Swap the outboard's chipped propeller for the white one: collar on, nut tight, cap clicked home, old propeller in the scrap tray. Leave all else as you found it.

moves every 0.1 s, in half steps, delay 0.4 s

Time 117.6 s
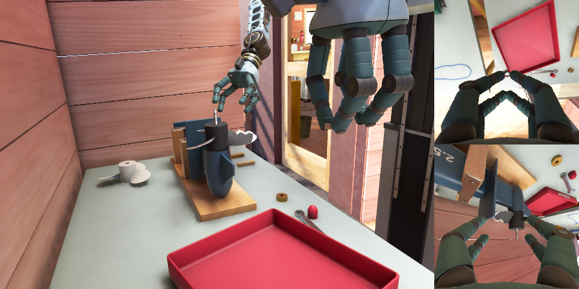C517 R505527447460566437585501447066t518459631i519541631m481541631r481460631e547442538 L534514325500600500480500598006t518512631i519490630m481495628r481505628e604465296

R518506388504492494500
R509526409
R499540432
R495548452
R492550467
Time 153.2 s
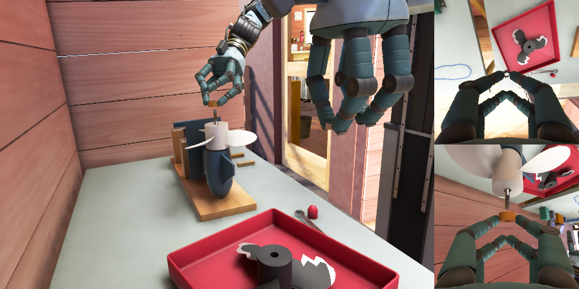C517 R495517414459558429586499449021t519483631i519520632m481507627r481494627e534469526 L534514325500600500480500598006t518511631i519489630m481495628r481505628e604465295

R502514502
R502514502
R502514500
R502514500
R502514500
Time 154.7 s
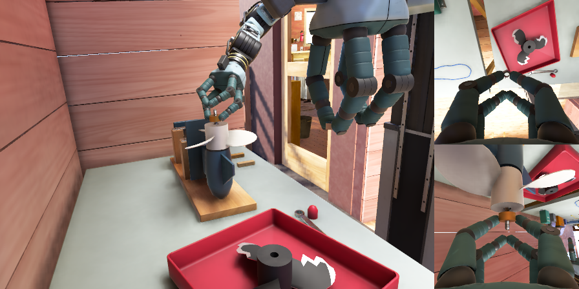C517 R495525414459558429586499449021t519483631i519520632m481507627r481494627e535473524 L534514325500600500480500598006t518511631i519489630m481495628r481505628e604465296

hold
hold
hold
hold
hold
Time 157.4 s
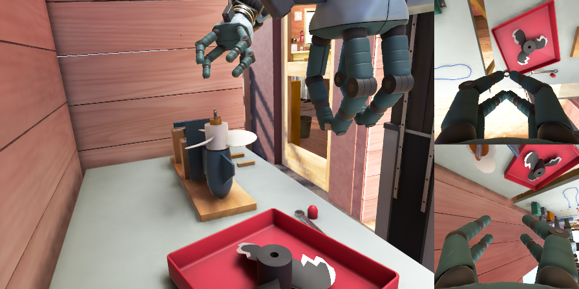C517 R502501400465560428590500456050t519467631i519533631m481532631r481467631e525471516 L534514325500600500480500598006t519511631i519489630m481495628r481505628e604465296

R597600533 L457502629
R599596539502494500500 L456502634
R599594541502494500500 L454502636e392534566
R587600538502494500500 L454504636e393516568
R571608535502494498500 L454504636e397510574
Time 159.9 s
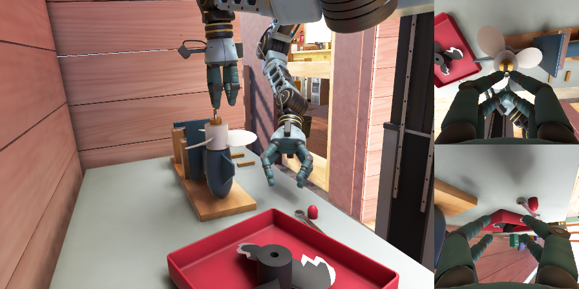C517 R534566408477564427596500471050t519467631i519533631m481533631r481467631e547494514 L502522417500600500480500598006t519511631i519489630m481495628r481505628e547478357

R504498496
L504498496
hold
hold
R502500500
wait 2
L502500498
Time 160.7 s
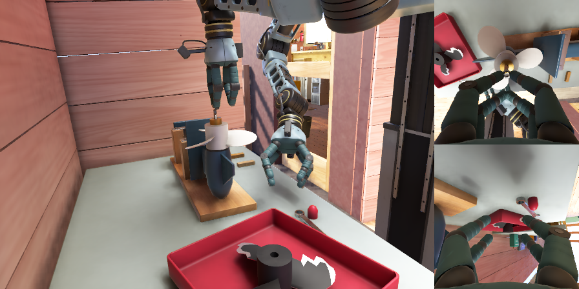C517 R535566407477564427596500471050t519467631i519533631m481533631r481467631e547494514 L502522417500600500480500598006t519511631i519489630m481495628r481505628e547478356

hold
L500504498
L502508498
L502512500
L502512500
L502514500
L504514498
L504514498
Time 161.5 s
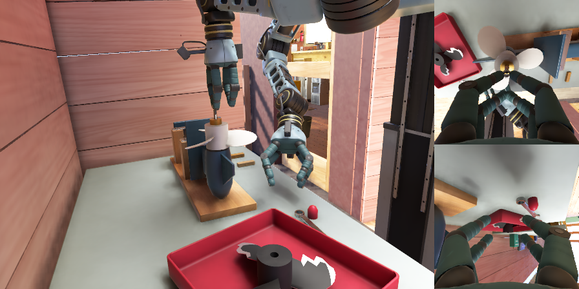C517 R535566407477564427596500471050t519467631i519533631m481533631r481467631e547494514 L502522416500600500479500598006t519511631i519489630m481495628r481505628e548478356

L504514498
L502514500
L502514500
hold
Li501528483
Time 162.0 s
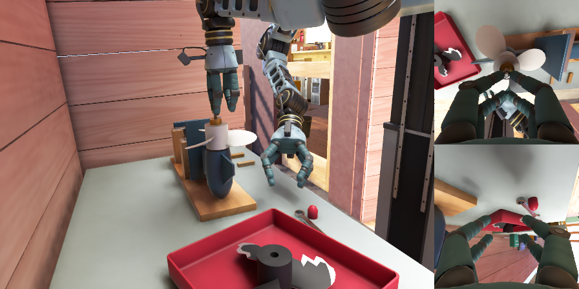C517 R535566407477564427596500471050t519467631i519533631m481533631r481467631e547494514 L502526416500600500479500598006t519511631i519489630m481495628r481505628e548479356

hold
Li501528483
L502498500t499483492i501528483
Li501528483
Li501528483
L504500500i501528483
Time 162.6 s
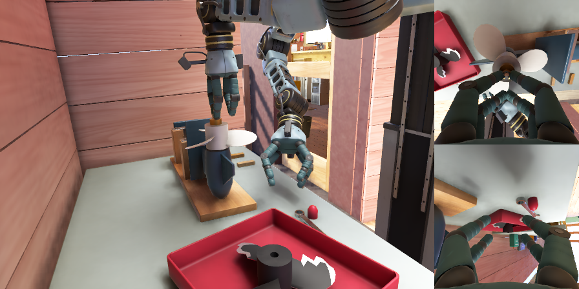C517 R535566407477564427596500471050t519467631i519533631m481533631r481467631e547494514 L502528416500600500480500598006t519511631i519488630m481495628r481505628e549480357

Li501528483
Li501528483
L504500498500508500500t500485493i501525485m500516491r500484491
L506500494500530500500t500487495i501523488m500513493r500487493
L505500488500560500500t500488495i501522489m500512494r500488494
L503500482500596500500t500488496i501521490m500511495r500489495
L500500478500624500500t500489496i501520490m500510495r500490495
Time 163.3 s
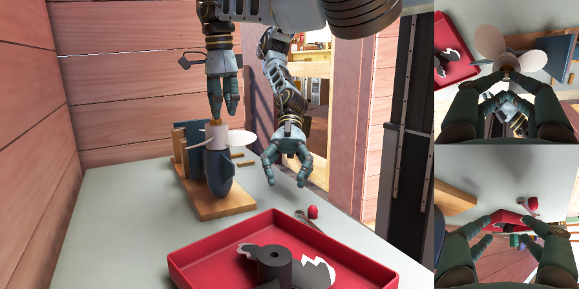C517 R535566407477564427596500471050t519467631i519533631m481533631r481467631e547494514 L502528416500600500479500598006t518511631i519488630m481495628r481505628e549480357

L496498476500640500500i501519490m500509495e488470473
L490498479500646500500i501519491m500509496r500491496e486466477
L487498481500648500500t500490496i501518491e485466483
L483500485500648500500i501518491e485468491
L481500489500648500500i501518491m500508496
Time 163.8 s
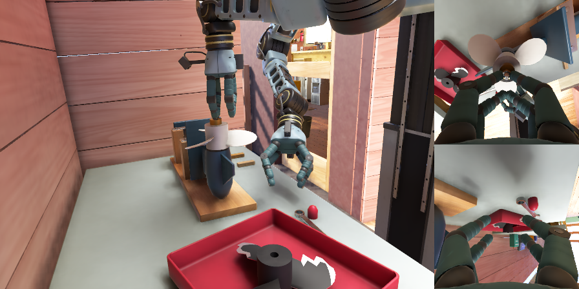C517 R535566407477564427596500471050t519467631i519533631m481533631r481467631e547494514 L502527414500600500524500597007t518512631i519488630m481494628r481506628e548478354

L480500495500648500500i501518491
L480500499500650500500i501518492r500492496
L480498505500650500500i501518492
L481500509500650500500i501518491
L483500515500650500500i501518491e488474525
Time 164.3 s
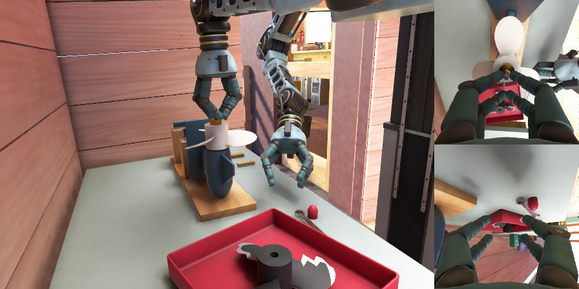C517 R535566407477564427596500471050t519467631i519533631m481533631r481467631e547494514 L498528411500600500595500530007t518511631i519488630m481494628r481506628e545472350

L487500517500650500500i501518491e488476527
L491498521500650500500i501518492e490478527
L496500522500650500500i501518492e492482527
L502498524502650500500i501518492
L508498526502648500500i501518492
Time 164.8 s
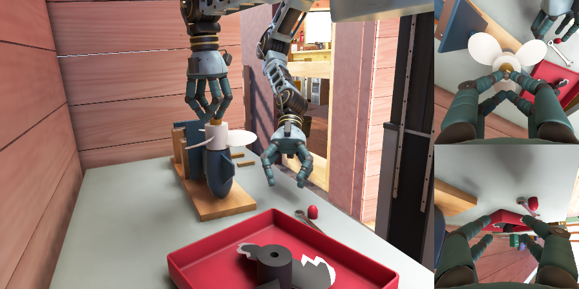C517 R535566407477564427596500471050t519467631i519533631m481533631r481467631e547494514 L494528412500600500575500433007t518511631i519488630m481494628r481506628e543467353

L512498523502648500500i501518492
L516500521500648502500i501517492
L521500519500650502500e497490508
L525500514500650502500e496490502
L527500510502650500500e498488494
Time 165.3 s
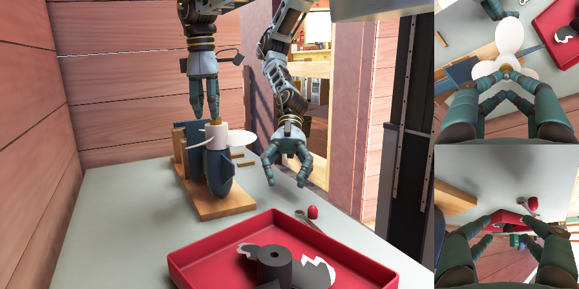C517 R535566407477564427596500471050t519467631i519533631m481533631r481467631e547494514 L492528416501600500480500402007t518512631i519488630m481494628r481506628e541463358

L528500504502648500500
L528500500500640500500
L524500496500620500500
L518498495500590498500t500493498i501510496m500505498r500495498
L512494495500554498500t500499500i500502500m500501500r500499500
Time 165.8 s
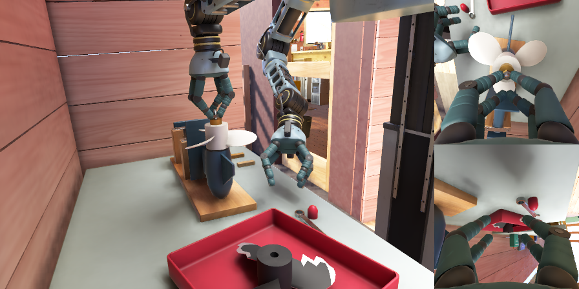C517 R535566407477564427596500471050t519467631i519533631m481533631r481467631e547494514 L495528420500600500406500467007t518512631i519489630m481494628r481506628e541461359

L506494498500516500500t500502500i500498500m500498500r500502500
L500496500500478500500t500504500i500496500m500496500r500504500
L494500502500442500500i500496500m500496500r500504500
L488502503500406500500i500498500r500503500e499504518
L482500501500378500500t500501499i500499500m500496501r500505501e499506520
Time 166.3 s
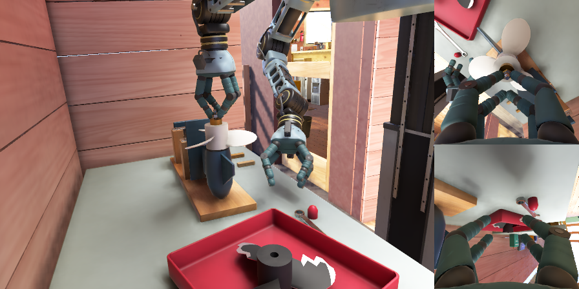C517 R535566407477564427596500471050t519467631i519533631m481533631r481467631e547494514 L499527420500600500409500542009t518513632i519488631m481494629r481506629e540460357

L480500497500360500500i500499500m500495501r500505501e501504514
L479498493500354500500m500495502r500505502
L481498487500352502500i500499500r500504501
L485498481500352502500m500497501r500503501
L488500477500352500500
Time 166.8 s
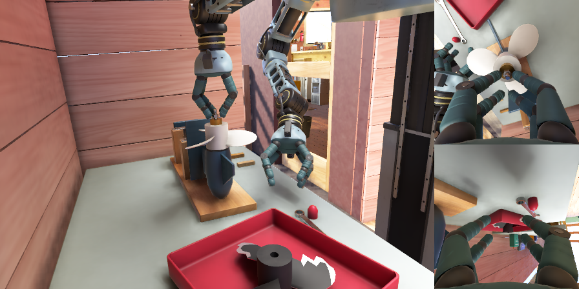C517 R535566407477564427596500471050t519467631i519533631m481533631r481467631e547494514 L497527420500600500400500503016t518517632i519484631m481489629r481511629e540461358

L492500476500352500500e501508492
L496500476500350500500e501506488
L500498474498350500500
L506498473500350500500
L512498475500352500500
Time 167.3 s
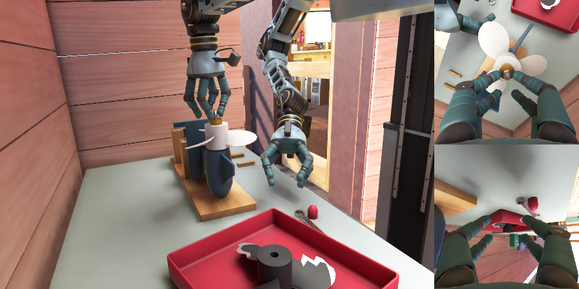C517 R535566407477564427596500471050t519467631i519533631m481533631r481467631e547494514 L493527418500600500446500416018t518517631i519483631m481484631r481516631e541463359

L517500479500352500500
L519500481500352500500e508518477
L523500484500350500500e509518479
L525498490500350500500
L528498494500350500500
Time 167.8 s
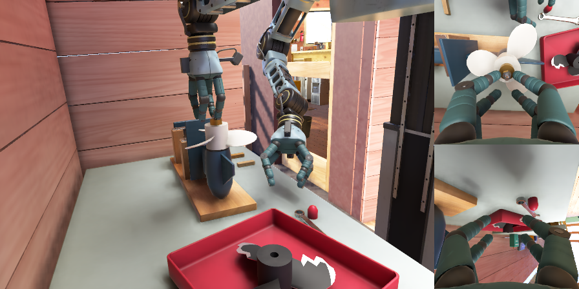C517 R535566407477564427596500471050t519467631i519533631m481533631r481467631e547494514 L493527413500600500545500411018t518517631i519483631m481483631r481517631e542465355

L528500500500352500500
L526500504500352500500
L525498508500350500500e510526505
L521498513500350498500e509524511
L519498519500350500500e509524519
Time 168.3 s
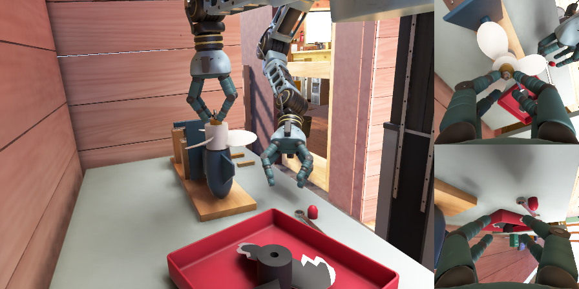C517 R535566407477564427596500471050t519467631i519533631m481533631r481467631e547494514 L497527411500600500600500493018t518517631i519483631m481483631r481517631e544470350

L514500521498352500500e510526525
L510500521500360500500t500496500i500505500m500505500r500496500e508524529
L505500518500380500500
L503498514500410500500t500496500r500496500
L503498508500446500500t500496500i500500501m500505500r500496500
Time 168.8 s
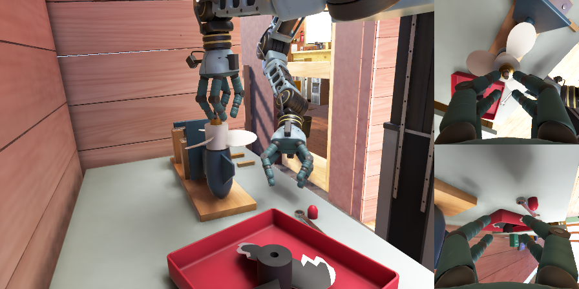C517 R535566407477564427596500471050t519467631i519533631m481533631r481467631e547494514 L501527413500600500557500582018t518517631i519483631m481483631r481517631e547475351

Lt500499499i500503499m500502499r500498499
Lt500495498i500510496m500508497r500493497
Lt500492496i500516493m500512494r500488494
Lt500491496i500516492m500512494r500487494
L502498498500502500500t500490496i500516493m500510496
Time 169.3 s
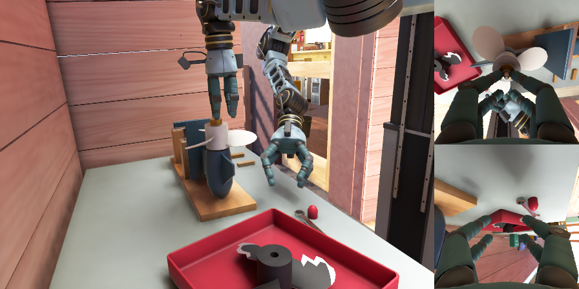C517 R535566407477564427596500471050t519467631i519533631m481533631r481467631e547494514 L502527416500600500483500599011t518513631i519486631m481488631r481513631e548479356

L504498496500520500500m500509496
L503498492500542500500
L503498486500578502500
L501500480500610502500
L498500478500634500500e488472473
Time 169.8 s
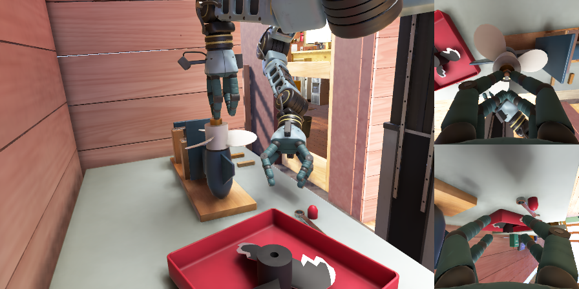C517 R535566407477564427596500471050t519467631i519533631m481533631r481467631e547494514 L502527416500600500479500598008t518512630i519488631m481495628r481506628e548480356

L492500476500644500500e486468475
L488500479500648500500e486466479
L485500483502648500500
L483500487500648500500
L479500491500648500500
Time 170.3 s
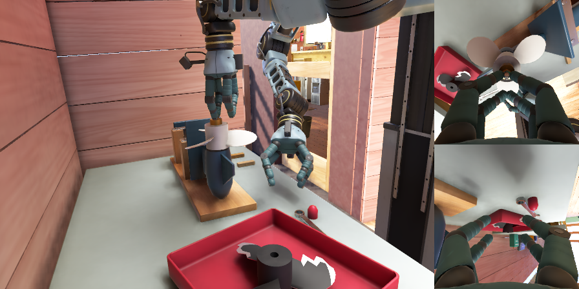C517 R535566407477564427596500471050t519467631i519533631m481533631r481467631e547494514 L501528414500600500533500594008t518512630i519488631m481495628r481506628e547477353

L480500497500650500500
L478500504500650500500
L480500507500650500500e485472519
L483500513500650500500e486472523
L485500517500650500500
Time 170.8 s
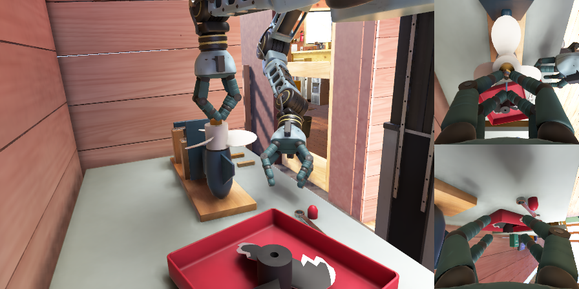C517 R535566407477564427596500471050t519467631i519533631m481533631r481467631e547494514 L498528410500600500598500520007t518512630i519488631m481495628r481506628e545471350

L489500521500650500500
L496500522500650500500
L500500524500650500500
L506500524500648500500
L510500525500648500500e495484520
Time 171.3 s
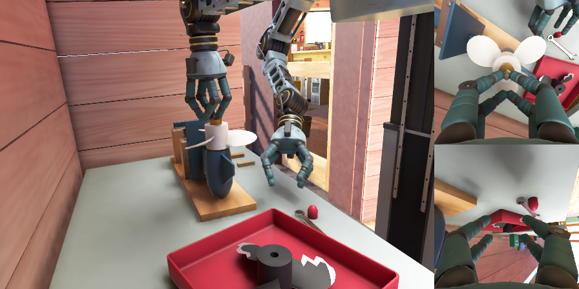C517 R535567407477564427596500471050t519467631i519533631m481533631r481467631e547494514 L493528412500600500567500426007t518512630i519488631m481495628r481506628e542466354

L516500523500650500500
L520500521500650500500
L523500516502650500500
L527500512502650500500
L529500506500648500500e498492494
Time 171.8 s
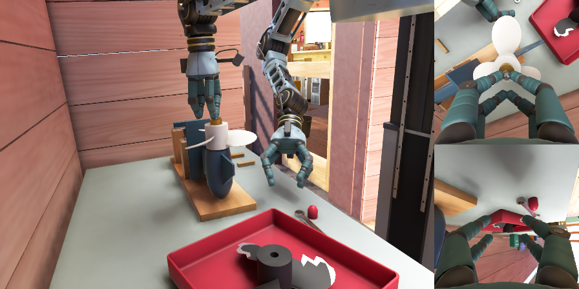C517 R534566407477564427596500471050t519467631i519533631m481533631r481467631e547494514 L492528417500600500471500404007t518512630i519488631m481495628r481506628e541463358

L528500502500648500500e497488490
L526500498500630500500
L522500494500606500500t500492497i500513495m500507497r500492497
L516498493500570500500t500497499i500505498m500503499r500497499
L508494495t500501500i500499500m500499500r500501500
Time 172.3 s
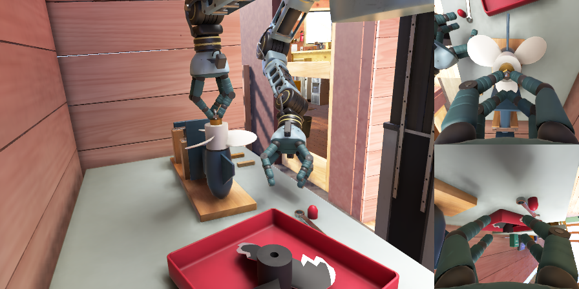C517 R535566407477564427596500471050t519467631i519533631m481533631r481467631e547494514 L496528420500600500403500477007t518512630i519489630m481495628r481506628e541462359

L502494498500498500500t500502500i500497500m500497500r500503500
L496498502500462500500t500503500i500497500m500497500r500503500
L490500503500422500500i500498500
L484500503500388500500t500501500i500498500m500495500r500503500
L482500499500366500500i500498500m500494501r500505501e501506516
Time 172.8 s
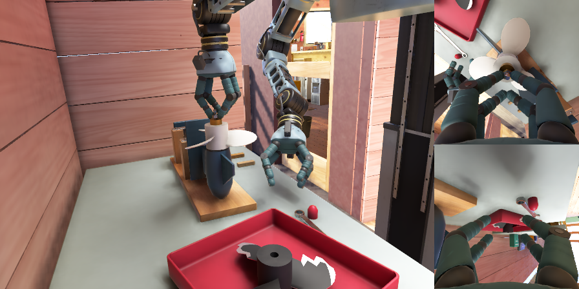C517 R535566407477564427596500471050t519467631i519533631m481533631r481467631e547494514 L499528420500600500410500544010t518514631i519488631m481494629r481507629e540460357

L480500495500356500500i500498500m500494502r500505502e501504514
L481500489500354502500t500501500m500495502r500505502e500504506
L483498483500352502500e500508502
L487498481500352502500e502508496
L488498477500352500500e503508492
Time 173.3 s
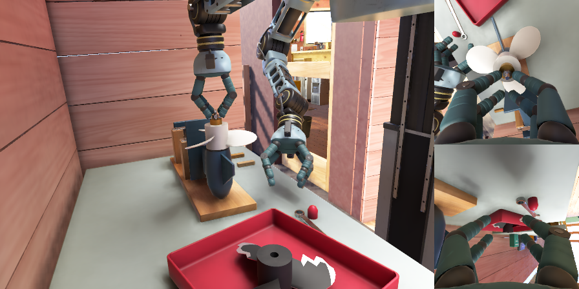C517 R535566407477564427596500471050t519467631i519533631m481533631r481467631e547494514 L496528420501600500400501492016t518516631i519485631m481488629r481512629e540461359

L494500476500352500500m500499500r500501500
L498500474500350500500
L504498474500350500500
L510498473500350500500
L514498477500352500500e506514475
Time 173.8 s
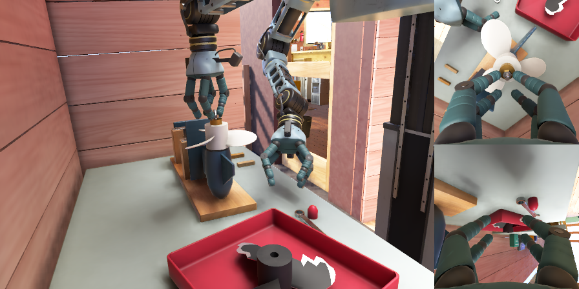C517 R535566407477564427596500471050t519467631i519533631m481533631r481467631e547494514 L493528418500600500455500411018t518517631i519483631m481484631r481516631e541463359

L519500479500352500500e506514475
L523500484500352500500e508516477
L525500488500350500500e511520479
L526498492500350500500
L526498496500350500500
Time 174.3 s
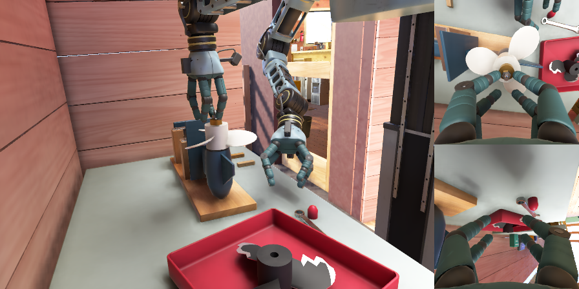C517 R535566407477564427596500471050t519467631i519533631m481533631r481467631e547494514 L493527413500600500554500416018t518517631i519483631m481483631r481517631e542466354

L526498502500352500500
L525500506500352500500
L523500512500352500500e511526509
L521500515500350498500e509524515
L517498519500350500500e508524522
